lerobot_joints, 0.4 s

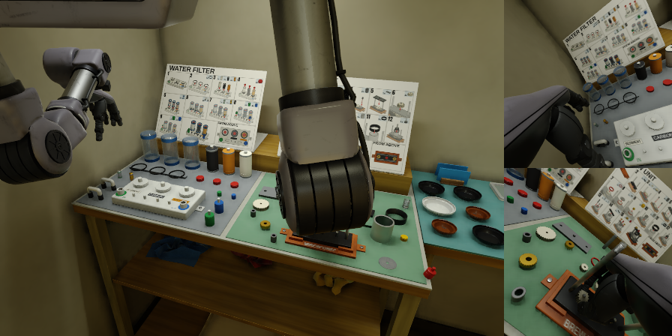R joints -31 9 94 -10 -28 29, 268 -350 37, 0 0 -100, 97 -24 0, 7, tips 15 31 124, 22 61 125, 5 45 63, -12 43 56, -28 41 51. L joints -5 -12 117 -9 -74 -5, 436 224 236, 0 0 -100, -100 0 0, 96, tips 15 12 123, 26 -105 124, 5 -106 125, -16 -106 122, -40 -102 103. Torso joints 720. Base. Camera -415 -207 569, 88 2 -47, 3 -100 1
{"right_j1.pos": -30.8, "right_j2.pos": 9.3, "right_j3.pos": 93.5, "right_j4.pos": -9.9, "right_j5.pos": -28.0, "right_j6.pos": 28.7, "right_grip.pos": 7, "right_thumb_x.pos": 14.7, "right_thumb_y.pos": 30.9, "right_thumb_z.pos": 124.1, "right_index_x.pos": 21.7, "right_index_y.pos": 60.7, "right_index_z.pos": 125.3, "right_middle_x.pos": 5.0, "right_middle_y.pos": 44.9, "right_middle_z.pos": 62.9, "right_ring_x.pos": -11.8, "right_ring_y.pos": 43.1, "right_ring_z.pos": 55.9, "right_little_x.pos": -27.8, "right_little_y.pos": 40.6, "right_little_z.pos": 51.0, "left_j1.pos": -5.4, "left_j2.pos": -11.6, "left_j3.pos": 117.0, "left_j4.pos": -8.9, "left_j5.pos": -74.2, "left_j6.pos": -5.5, "left_grip.pos": 100, "left_thumb_x.pos": 15.1, "left_thumb_y.pos": 12.0, "left_thumb_z.pos": 123.1, "left_index_x.pos": 25.9, "left_index_y.pos": -105.4, "left_index_z.pos": 124.4, "left_middle_x.pos": 5.0, "left_middle_y.pos": -106.2, "left_middle_z.pos": 125.3, "left_ring_x.pos": -16.1, "left_ring_y.pos": -106.3, "left_ring_z.pos": 121.7, "left_little_x.pos": -39.7, "left_little_y.pos": -102.0, "left_little_z.pos": 103.2, "t1.pos": 720.2, "forward.pos": 0.0, "left.pos": 0.0, "turn_left.pos": 0.0}

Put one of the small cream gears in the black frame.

{"right_j1.pos": -30.8, "right_j2.pos": 9.2, "right_j3.pos": 93.5, "right_j4.pos": -10.0, "right_j5.pos": -28.0, "right_j6.pos": 28.7, "right_grip.pos": 10, "right_thumb_x.pos": 14.5, "right_thumb_y.pos": 28.8, "right_thumb_z.pos": 124.2, "right_index_x.pos": 21.7, "right_index_y.pos": 62.6, "right_index_z.pos": 125.5, "right_middle_x.pos": 5.0, "right_middle_y.pos": 45.0, "right_middle_z.pos": 62.9, "right_ring_x.pos": -11.7, "right_ring_y.pos": 43.2, "right_ring_z.pos": 55.9, "right_little_x.pos": -27.6, "right_little_y.pos": 40.7, "right_little_z.pos": 51.0, "left_j1.pos": -5.4, "left_j2.pos": -11.6, "left_j3.pos": 117.0, "left_j4.pos": -8.9, "left_j5.pos": -74.2, "left_j6.pos": -5.5, "left_grip.pos": 100, "left_thumb_x.pos": 15.0, "left_thumb_y.pos": 12.0, "left_thumb_z.pos": 123.1, "left_index_x.pos": 25.9, "left_index_y.pos": -105.4, "left_index_z.pos": 124.4, "left_middle_x.pos": 5.0, "left_middle_y.pos": -106.2, "left_middle_z.pos": 125.3, "left_ring_x.pos": -16.1, "left_ring_y.pos": -106.3, "left_ring_z.pos": 121.7, "left_little_x.pos": -39.7, "left_little_y.pos": -102.0, "left_little_z.pos": 103.2, "t1.pos": 720.2, "forward.pos": 0.0, "left.pos": -0.2, "turn_left.pos": 0.0}
